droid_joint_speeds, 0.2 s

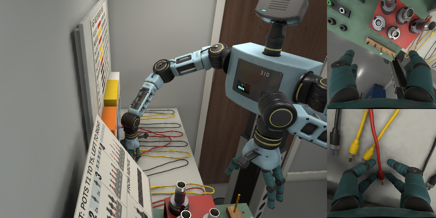R joints 58 50 -94 70 79 -57 -59, 477 -348 814, -1 0 -100, 13 99 0, 23, tips 19 -19 131, 19 20 131, -19 19 130, -19 -19 130. L joints 80 56 -63 102 -92 109 -46, 471 271 1175, 0 0 -100, 0 -100 0, 112, tips 19 66 131, 19 -66 131, -19 -66 131, -19 66 131. Torso joints 825. Base. Camera 952 484 1646, -54 -68 -49, -80 60 5

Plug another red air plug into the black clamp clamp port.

[0.01, 0.01, 0.00, 0.01, 0.00, -0.01, 0.00, 0.74, 0.000, -0.007, 0.005, 0.000, 0.000, 0.000, 0.000, 0.000, 0.000, 0.000, -0.004, 0.005, 0.00, 0.00, 0.00, 0.00, 0.00, 0.00, 0.00, 0.00, 0.000, 0.000, 0.000, 0.000, 0.000, 0.000, 0.000, 0.000, 0.000, 0.000, 0.000, 0.000, 0.000, 0.000, 0.000, 0.00]
